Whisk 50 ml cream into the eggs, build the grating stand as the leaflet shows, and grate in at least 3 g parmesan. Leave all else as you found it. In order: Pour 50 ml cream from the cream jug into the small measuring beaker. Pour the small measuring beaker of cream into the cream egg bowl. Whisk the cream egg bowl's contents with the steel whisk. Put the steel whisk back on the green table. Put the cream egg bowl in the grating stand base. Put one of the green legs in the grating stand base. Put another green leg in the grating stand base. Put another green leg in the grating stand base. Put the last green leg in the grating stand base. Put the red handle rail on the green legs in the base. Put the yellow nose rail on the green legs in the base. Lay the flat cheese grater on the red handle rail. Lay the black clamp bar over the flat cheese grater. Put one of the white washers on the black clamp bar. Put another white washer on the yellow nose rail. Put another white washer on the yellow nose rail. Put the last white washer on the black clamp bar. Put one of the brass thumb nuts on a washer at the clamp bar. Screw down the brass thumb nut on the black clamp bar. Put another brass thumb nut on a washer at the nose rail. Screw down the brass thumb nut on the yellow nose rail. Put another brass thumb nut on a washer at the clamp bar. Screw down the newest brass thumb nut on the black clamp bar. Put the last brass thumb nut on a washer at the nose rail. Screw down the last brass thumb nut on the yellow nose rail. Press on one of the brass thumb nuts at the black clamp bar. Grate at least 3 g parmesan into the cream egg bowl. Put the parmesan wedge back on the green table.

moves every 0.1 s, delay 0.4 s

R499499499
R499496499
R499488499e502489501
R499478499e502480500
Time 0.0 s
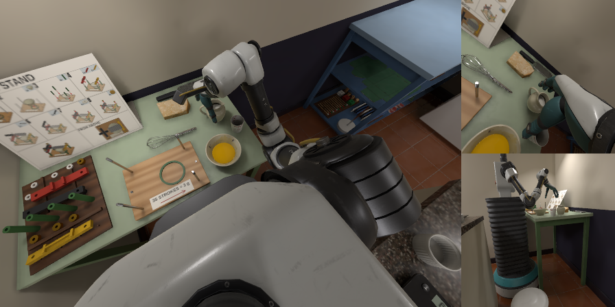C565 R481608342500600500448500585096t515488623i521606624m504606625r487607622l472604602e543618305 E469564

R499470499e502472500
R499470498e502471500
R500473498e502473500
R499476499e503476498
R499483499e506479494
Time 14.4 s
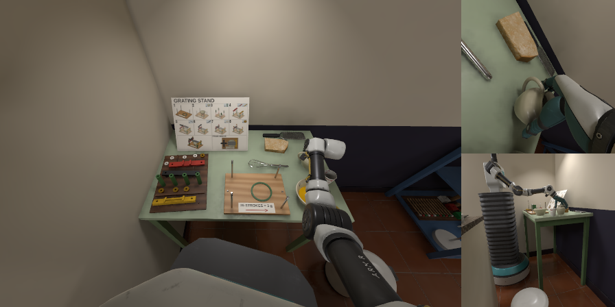C549 R606660379529596504486500599096t515488623i521606624m504606625r487607622l472604602e564609282 E514549

Rt500504501i500496501m500495500r500495500l500497502
hold
Ri500493501m500495500r500495500l500497502
Rt500507500i500494500m500495500r500495500l500496502
Rt500506500i500495500m500495500r500495500
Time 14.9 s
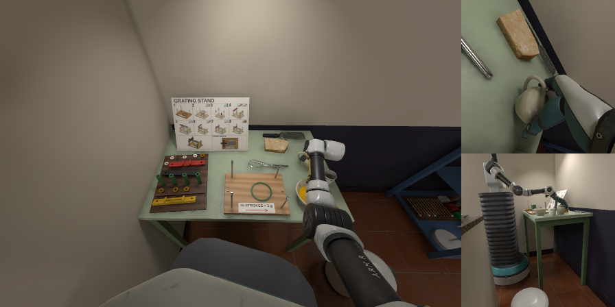C549 R606660379529596504486500599096t515488623i521606624m504606625r487607622l472604602e564610282 E514549

Rt500506500i500496500m500495500r500495500l500497501
Rt499500500i500495500m500495500r500495500
Ri500499500m500495500r500495500
Rt500516501i500494501m500497500r500495500l500495502
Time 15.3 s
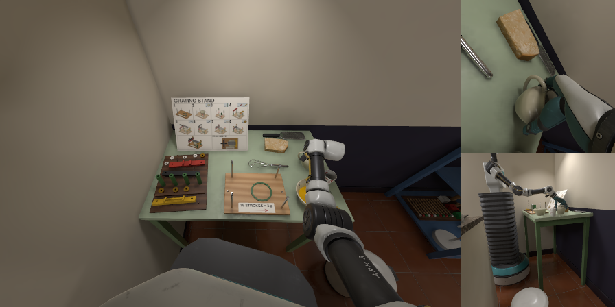C549 R606660379529596504486500599086t515496624i521596625m504598625r488598622l472599605e564609282 E514549

Rt502534500i500487501m500495500r500497500
Rt503548495i499479500m500490500
Rt502545495i499478500m500488499r500494500
Ri499476500m500486500l501499501
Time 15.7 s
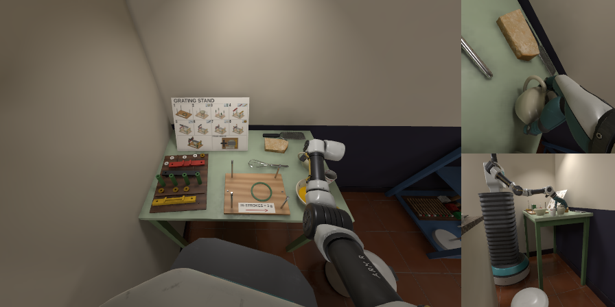C549 R606660379529596504486500599084t515496624i521594625m504595625r488592622l472596606e564609282 E514549

Ri499475500
hold
hold
R499489498501501501500
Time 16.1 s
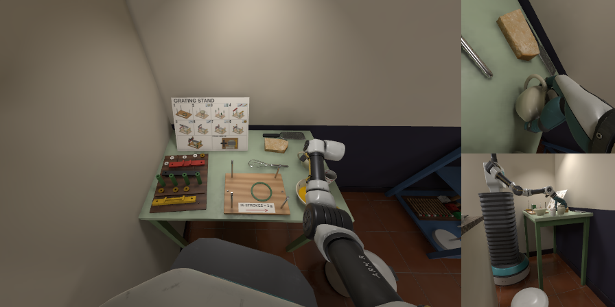C549 R606660379529596504486500599080t516501625i521595625m504597625r487591621l472592608e564609282 E514549

R500480497502502503500
R502473492505507507500
R504473485508511510500
R505475478509513513500
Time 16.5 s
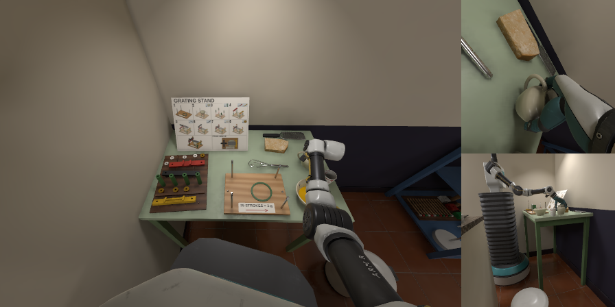C549 R606660379529596504486500599080t516501625i521595625m503596625r487591621l473592608e564609282 E514549

R506476475509514513500
R506478474509514514500
R506481475509514514500
R505485478509514514500t500542494m501486499r501494500
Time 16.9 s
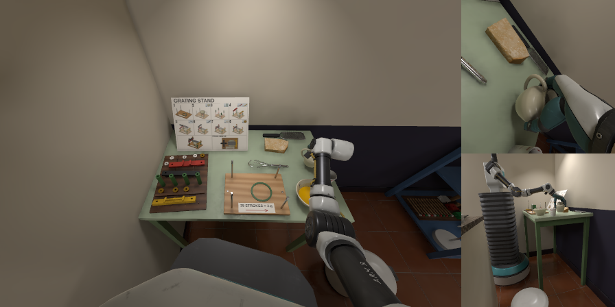C549 R607651374518598510498491600080t516500625i521595625m503596625r487591622l473592608e566615275 E514549

R504490482509513512500
R502494489506509508500
hold
hold
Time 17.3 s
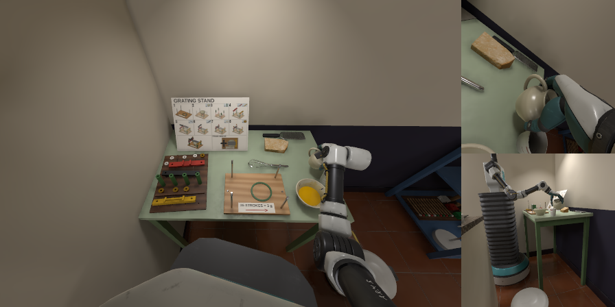C549 R609646366504598518516482597080t516500625i521595625m503596625r487591622l473592608e569620266 E514549

hold
hold
R498497496504500502500
R498498494508501504500
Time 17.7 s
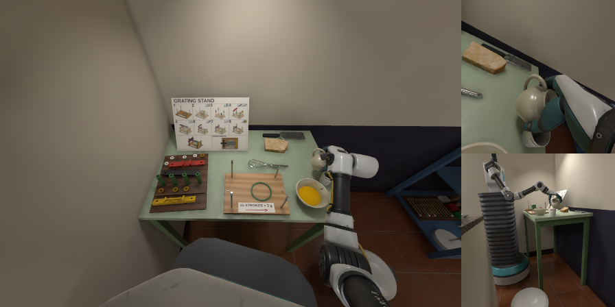C549 R610644363497597524528477593080t516500624i521595625m503596625r488591622l473592608e572623259 E514549

R499500494511501507500
R499501497511501509500
R500501498512501511500
R500502499512500511500
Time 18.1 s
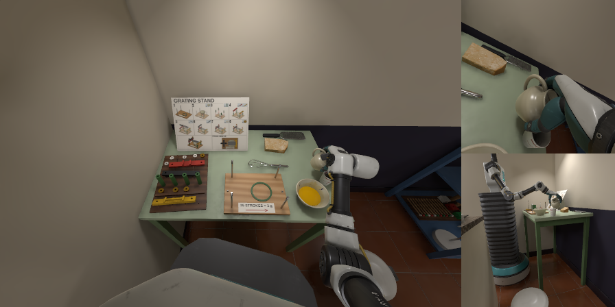C549 R610644363495596528529474592080t515500624i521595625m504596625r488591622l473592608e573624256 E514549

R501502498512500511500
R501500497511500511500
R501500496511500512500
R500499497512500512500
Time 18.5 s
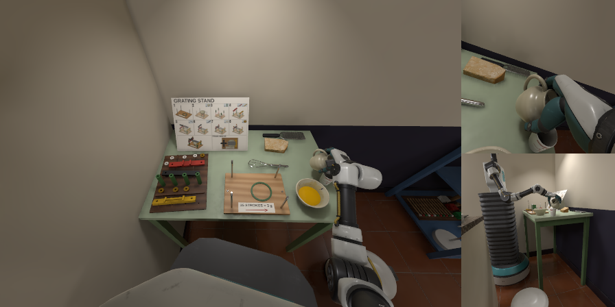C549 R609645363485590541533466588080t515500624i521594625m504596625r488591622l473592608e575626251 E514549

R501498497512500511500
R501497497512500511500
R502496496511500511500
R502497495511500512500
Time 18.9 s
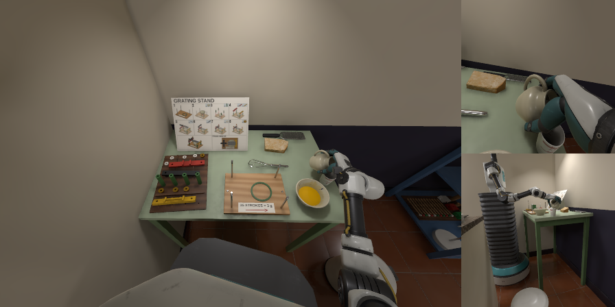C549 R610646363472580553538459583080t515500624i521594625m504596625r488591622l473592608e579626245 E514549

R502496495512500511500
R502497496511500511500
R501497497507500507500
hold
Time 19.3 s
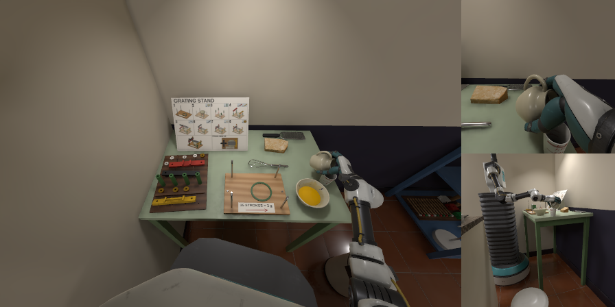C549 R610646362461566564545453576080t514500624i521594625m503596625r487591622l473592608e583625241 E514549

R498496499501500501500
hold
hold
hold
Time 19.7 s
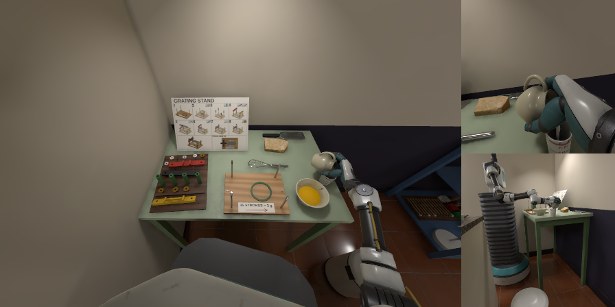C549 R611645361455553571551450570080t514500624i521594625m503596625r487591622l473592608e587623238 E514549

hold
hold
hold
hold
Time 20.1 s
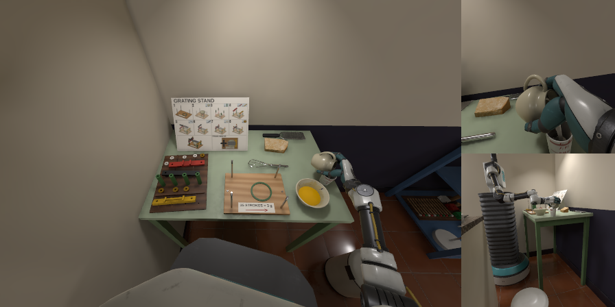C549 R611645361454553571551450570080t514500624i521594625m503596625r487591622l473592608e588623238 E514549

hold
R498497499500500499500
R497497500498500498500t503543495m502487500r500494500
R497497500496500496500
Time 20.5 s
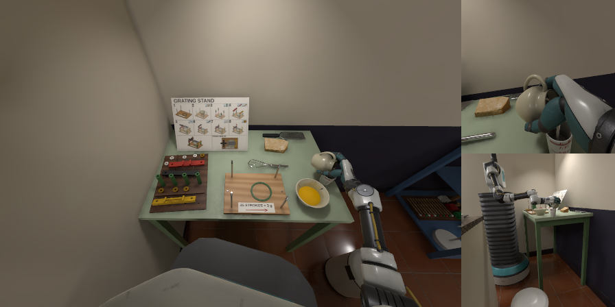C549 R611645361454553571551450570080t514500624i521594625m503596625r487591622l473592608e587623238 E514549

R497497501495500495500
R497497501495500494500
R497497501495500494500
R497497500495500495500
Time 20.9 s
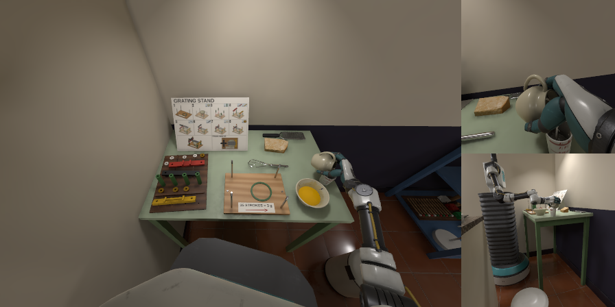C549 R611645362455556570550450571080t514500624i521594625m504596625r487591622l473592608e586624238 E514549

R498497500497500496500
hold
hold
hold
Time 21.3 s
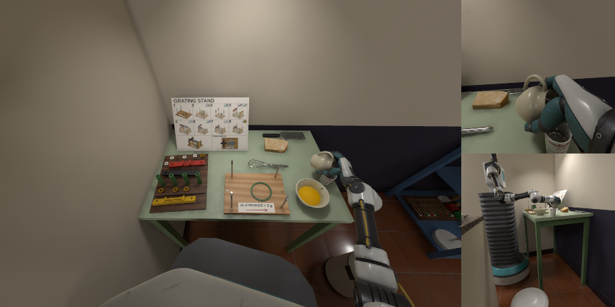C549 R610646362459562567547452574080t514500624i521594625m504596625r487591622l473592608e585624239 E514549

hold
Rt504543495i498476500
hold
hold
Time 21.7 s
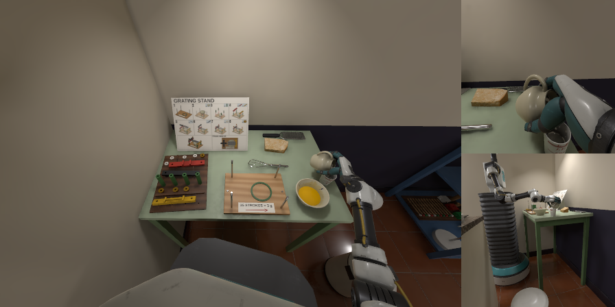C549 R610646362461565565545452575080t514500624i521594625m504596625r487591622l473592608e584625240 E514549

hold
hold
hold
hold
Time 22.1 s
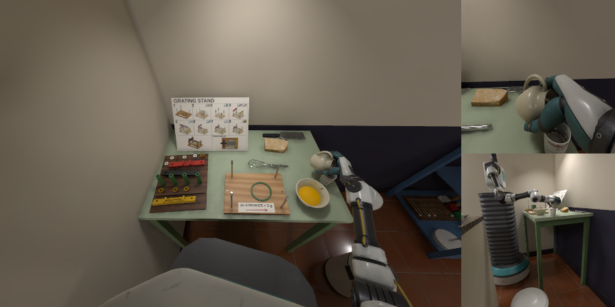C549 R610646362461565565545452575080t516500624i520594625m504596625r487590621l473592608e584625240 E514549

hold
hold
hold
R499496497504500504500
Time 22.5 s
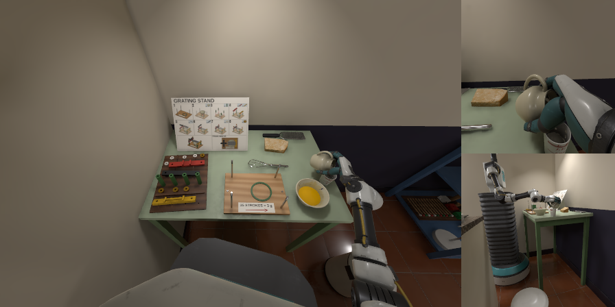C549 R610646362461565565545452575080t516499624i520594625m504596625r487590621l473592608e584625240 E514549

R500496495507500508500
R501496493510500510500
R502496494510500510500t501543495m501487499r501495500
hold
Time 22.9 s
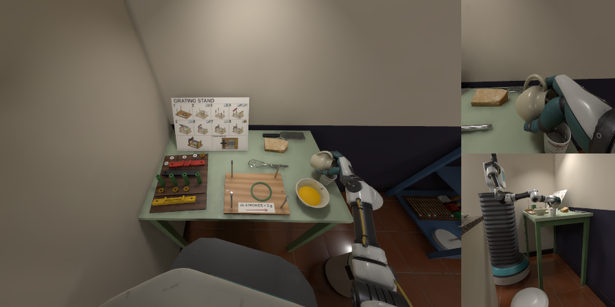C549 R610645362460563566546452574080t516499624i520594625m504596625r487590621l473592608e584625239 E514549

R500497499503500503500
R498496500
R498497500500500500500
R497497500498500498500
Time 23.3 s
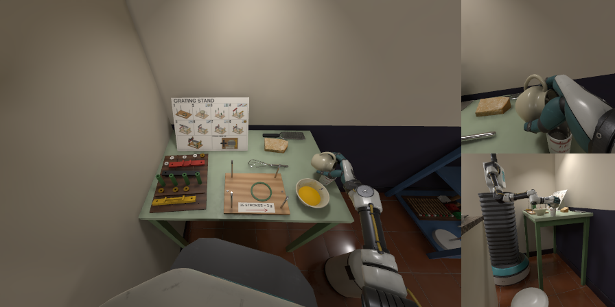C549 R611645361453551573552449569080t516499624i520594625m504596625r487590621l473592608e588623237 E514549

R497498500496500496500
R496497500495500495500
R496497501495500495500
R496497501495500494500
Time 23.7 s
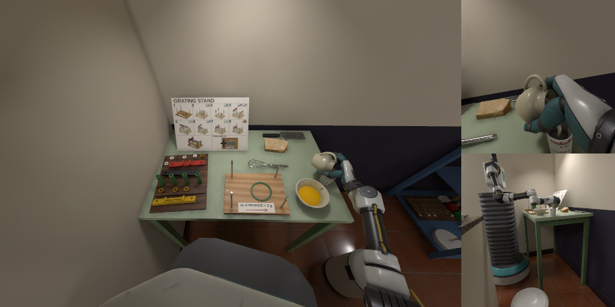C549 R611645361453551572552449569080t515499624i520594625m504596625r487590621l473592608e588623237 E514549

R497497501495500494500
hold
hold
hold
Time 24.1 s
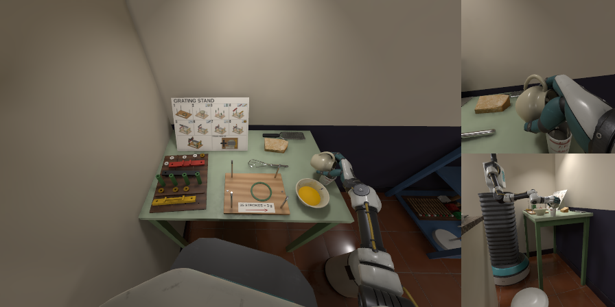C549 R610645361457558569549451572080t515499624i520594625m504596625r487590621l473592608e586624238 E514549

hold
hold
hold
hold
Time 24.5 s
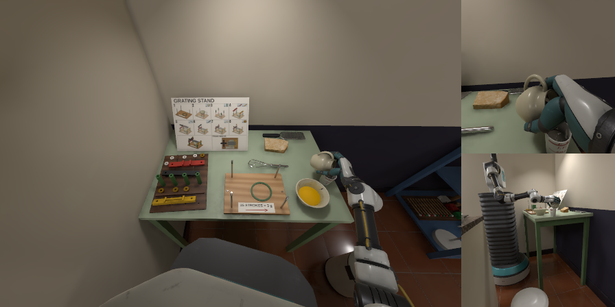C549 R610645361459562567547451574080t515499624i520594625m504596625r487590621l473592608e585625238 E514549

hold
hold
R498498501494500494500t500543495i500477500
R497498502489500489500
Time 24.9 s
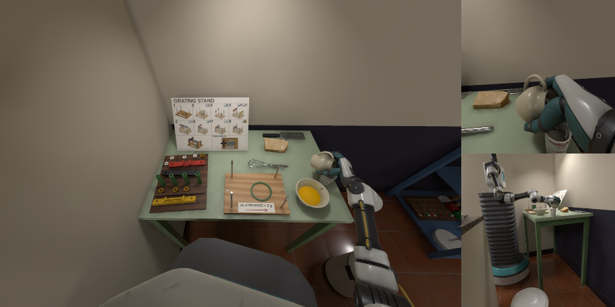C549 R610645361459562567547451574080t515499624i520594625m504596625r487590621l473592608e585625238 E514549

R495496503486500486500
R495495502486500485500
R496494502486500485500
R497494503486499485500
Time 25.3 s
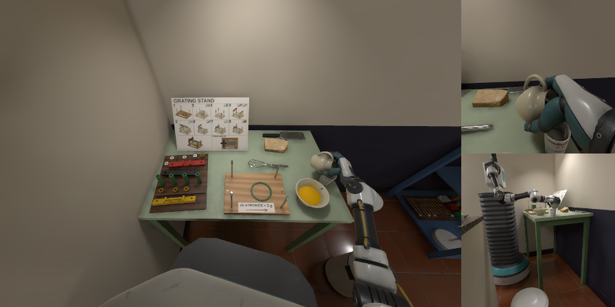C549 R610646362461566564545453576080t515499624i521594625m504596625r487590621l473592608e584625239 E514549

R497494505487496485500
R496496508488493485500
R495498512489491484500t503543495r501494500
R494500514490491484500
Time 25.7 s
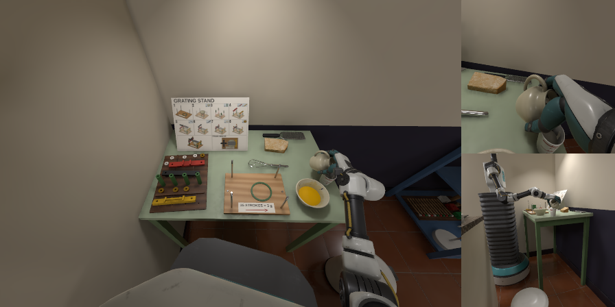C549 R609646362475583551537460584080t514500624i521594625m504596625r487591621l473592608e580626244 E514549

R493501516490491484500
R494502516490491485500
R494503516490491485500
R494504516490491485500
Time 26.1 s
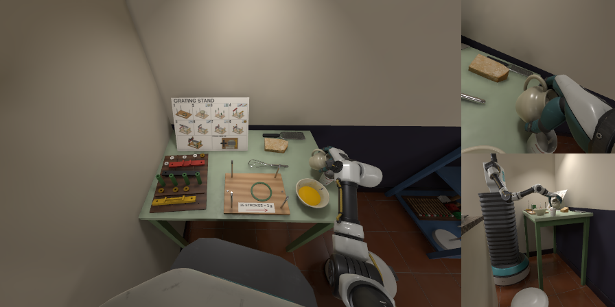C549 R609646365489593535522468592080t514500624i521594625m504596625r488591621l473592608e576624254 E514549

R493504516490491484500
R493504515490491484500
R494505513489491484500
R494506511490492485500
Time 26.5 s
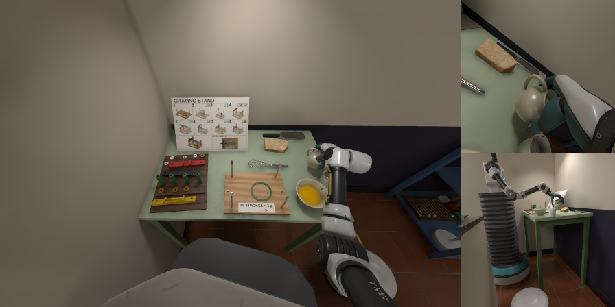C549 R608648371505597522505478597080t515500624i522594625m504596625r488590621l473592608e571620265 E514549

R495508508492494488500
R496512504495496492500
R498514500
R499514498
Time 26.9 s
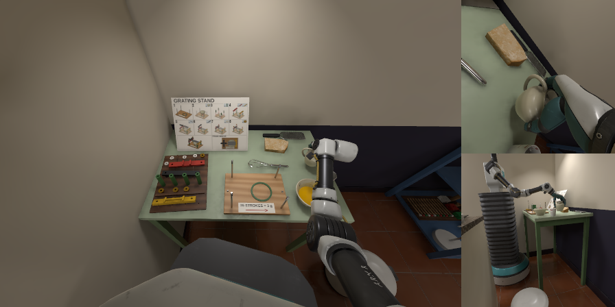C549 R607652376525597509489494599080t516500624i522594625m504596625r488590621l473592608e565613277 E514549

R499508498
hold
hold
hold
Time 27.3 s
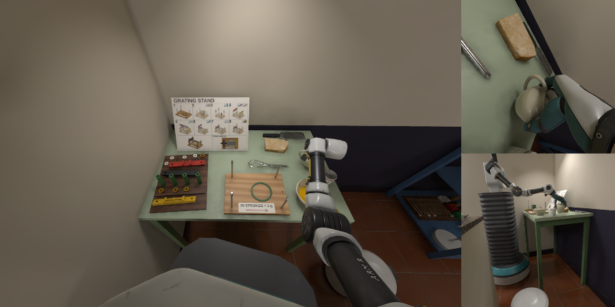C549 R606657377531595505485499599080t516500624i522594625m504596625r488590621l473592608e563612280 E514549

R498498500
R499501500
R499503500t502542495i498476500
R499504499
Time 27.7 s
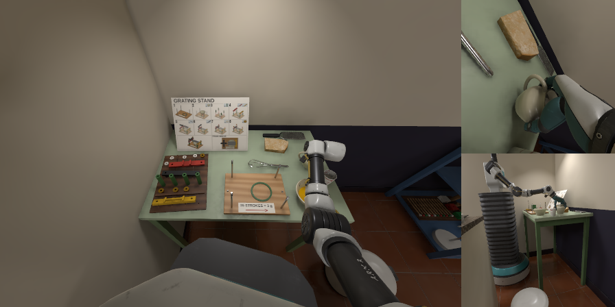C549 R606659377531595505485499599080t516500624i522594625m504596625r488590621l473592608e563612280 E514549

R499502499
R499497499
R498497498
hold
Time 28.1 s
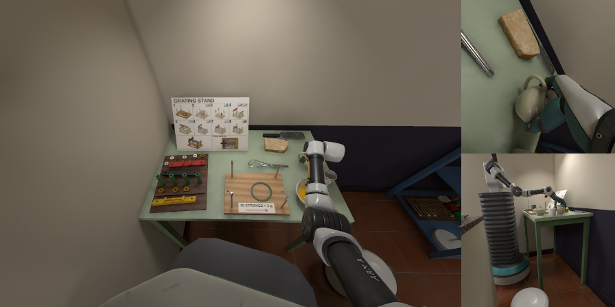C549 R606660377531595505485499599080t516499624i521594625m504596625r488590621l473592608e563612280 E514549

hold
hold
hold
Rt500540496i498477500m500488500
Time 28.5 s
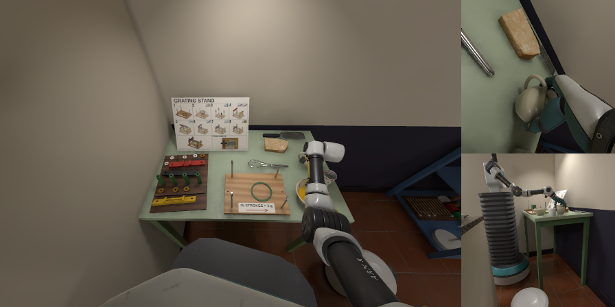C549 R606660377531595505485499599080t516500624i521594625m504596625r488590621l473592608e563611280 E514549

R499498499t500520500i499489501m500494500r500497500
Rt500499500i500501500m501500500r500501500
Rt500498500i501503500m501502500r500503500l500502499
Rt500496500i500504500m500504500r500505500l500504498
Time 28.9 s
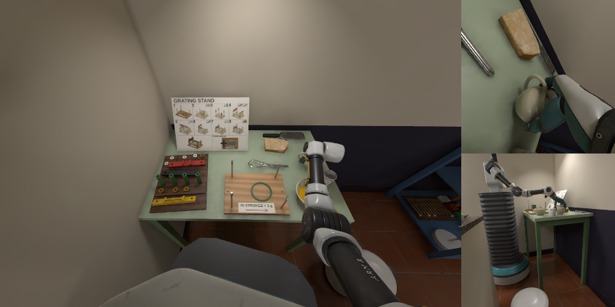C549 R606660377531595505485499599080t516499624i521594625m504596625r488590621l473592608e563612280 E514549

Rt500490499i500507500m500510500r500513500l500511495
Rt499490498i500507499m500510500r500511500l500510495
Rt499494499i500506499m500506500r500508500l499508496
Rm500501500r500505500l499505497
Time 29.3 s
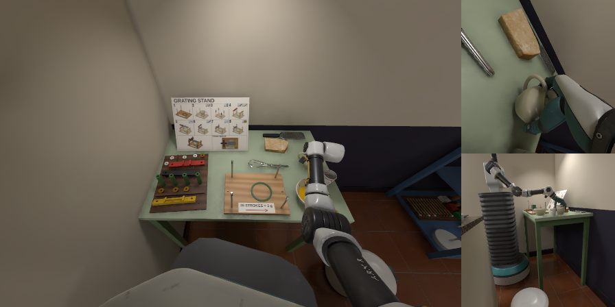C549 R606660377531595505485499599087t516496624i521598625m504598625r488593622l473592608e563612280 E514549

Rr500503500l499503499
Rl499502499
hold
hold
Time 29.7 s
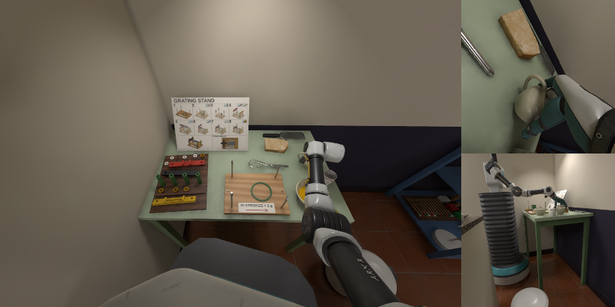C549 R607660377531595505485499599096t515487623i521605625m504607625r487605622l472602603e563612280 E514549

R491477498t500507502i500494501m500492500r500493500l500496503
R485457497t500512501i500488501m500488500r500488500l501492504
R486449496502502504500t500511501i500489500m500488500r500488500
R494461493502504509500t500504500i500494499m500495500r500495500l500495502
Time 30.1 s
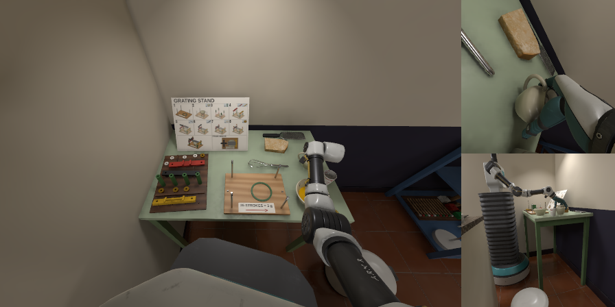C549 R607660377531595505485499599096t515487623i521605624m504607625r487607622l472604602e563612280 E514549

R505476490503507514500t500503500m500497500r500497500
R513486488503509517500t500508501i500498501m500497500
R517493485503510518500t500503500i501500500m500498500
R519496482503510519500t500507500i500496500m500498500
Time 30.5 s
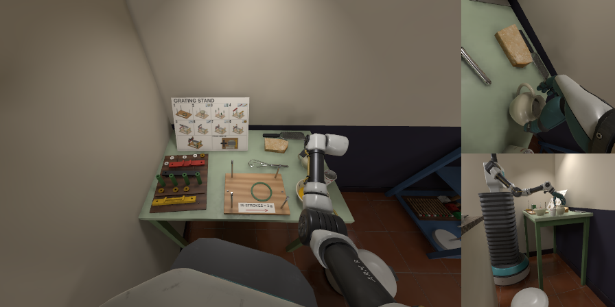C549 R603647376529596506487497599080t515499624i521593626m504595625r487595622l473594607e561613279 E514549

R519498480504510519500t500497499i500501499m500501500
R520499479504509519500
R521500478504509518500m500501500
R522501478504509518500i500501500
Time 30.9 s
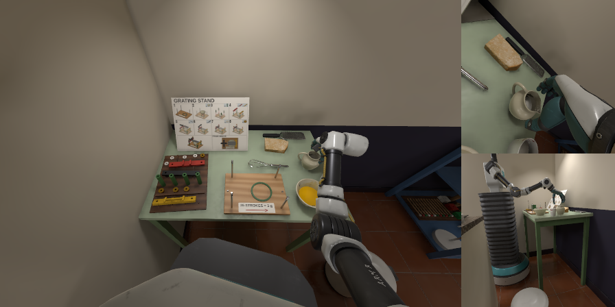C549 R607643372508599508499492600073t515503625i521592626m504592625r488593622l473591608e568613276 E514549

R522503477504510518500
R522503477504510519500
R521504477504509519500
R521505477503509519500
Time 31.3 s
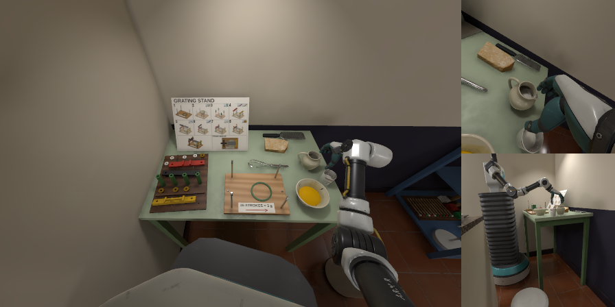C549 R615643364483598514515488598076t515501624i521592625m504593625r488593622l473591608e582615265 E514549

R521506477503509518500
R520506478503509519500
R518507479504509519500
R515507482504509519500
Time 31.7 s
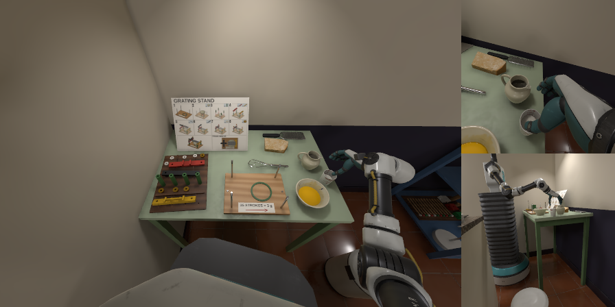C549 R621645357464591521528489595077t515501624i521593625m504593625r488593622l473591608e590615256 E514549

R511508485503510518500
R506507490503509517500
R502505494502506512500
hold
